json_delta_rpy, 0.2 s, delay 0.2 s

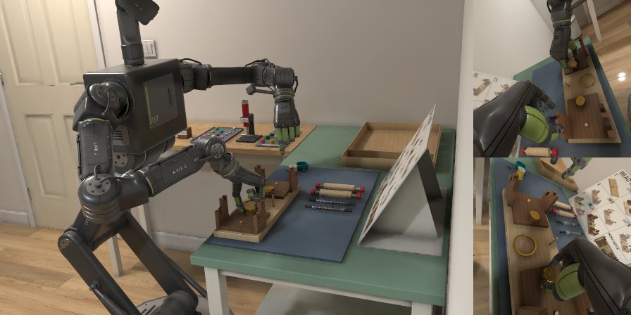R 418 -107 57, 0 1 -100, 64 77 1, 15, tips 16 25 125, 15 66 126, 7 45 69, -10 42 62, -21 41 56. L 445 102 163, 0 0 -100, -35 94 0, 19, tips 15 -23 124, 15 -71 126, 6 -43 74, -10 -40 66, -22 -39 60. Base. Camera 927 -1214 608, -41 85 -31, 91 41 -9

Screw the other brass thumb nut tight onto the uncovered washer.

{"right": {"grip": 0.12, "thumb": {"thumb_x": -11.8, "thumb_y": 6.4, "thumb_z": 0.0}, "index": {"index_x": 11.3, "index_y": -6.4, "index_z": 0.0}}}
